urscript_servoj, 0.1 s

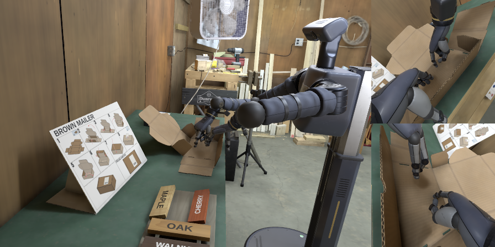R joints 46 31 -54 94 53 -68 2, 552 -90 15, -7 -6 -100, 69 72 -9, 0, tips 33 78 94, 29 114 120, 5 40 64, -10 38 59, -22 37 55. L joints 81 32 -107 121 29 -70 89, 466 34 54, 7 -2 -100, -95 30 -7, 89, tips 15 6 125, 21 -101 126, 4 -95 126, -12 -96 122, -28 -96 107. Torso joints 693. Base. Camera 417 1315 579, 16 -94 -31, -98 -19 6
servoj([0.7975, 0.5412, -0.9479, 1.6370, 0.9244, -1.1850, 0.0278]) # right
rq_move(255) # right
set_thumb([0.033, 0.078, 0.094]) # right
set_index([0.029, 0.114, 0.120]) # right
set_middle([0.005, 0.040, 0.064]) # right
set_ring([-0.010, 0.038, 0.059]) # right
set_little([-0.022, 0.037, 0.055]) # right
servoj([1.4208, 0.5507, -1.8749, 2.1177, 0.5074, -1.2208, 1.5573]) # left
rq_move(18) # left
set_thumb([0.015, 0.006, 0.125]) # left
set_index([0.021, -0.101, 0.126]) # left
set_middle([0.004, -0.095, 0.126]) # left
set_ring([-0.012, -0.096, 0.122]) # left
set_little([-0.028, -0.096, 0.107]) # left
set_torso([0.693])
set_base([0.000, 0.000, 0.0000])

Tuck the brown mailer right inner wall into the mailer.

servoj([0.8083, 0.5191, -0.9791, 1.5919, 0.9121, -1.2340, 0.0289]) # right
set_index([0.024, 0.078, 0.127]) # right
servoj([1.4368, 0.5567, -1.8634, 2.1190, 0.5351, -1.2189, 1.5415]) # left
rq_move(0) # left
set_thumb([0.016, 0.028, 0.115]) # left
set_index([0.021, -0.127, 0.110]) # left
set_middle([0.004, -0.124, 0.113]) # left
set_ring([-0.012, -0.124, 0.110]) # left
set_little([-0.029, -0.120, 0.089]) # left
set_base([0.000, 0.000, -0.0001])
